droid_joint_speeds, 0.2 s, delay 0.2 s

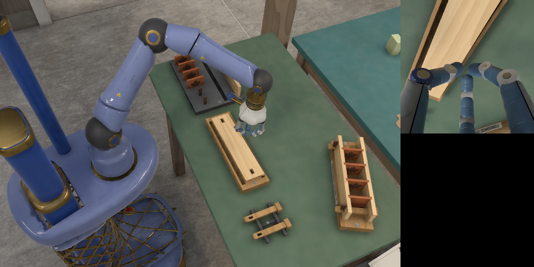R joints -12 40 -58 95 38 69 -43, 481 -208 108, -1 6 -100, 97 -22 -3, 8, tips 0 -14 146, 9 5 145, -9 5 145. Torso joints 507. Base. Camera -102 -747 1153, 34 48 -81, 81 -59 -1

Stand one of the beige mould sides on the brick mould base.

[0.00, 0.00, 0.00, 0.00, 0.00, 0.00, 0.00, 0.16, 0.000, -0.012, -0.002, 0.022, 0.014, -0.004, -0.011, 0.007, -0.004, 0.000, 0.000, 0.000, 0.00]
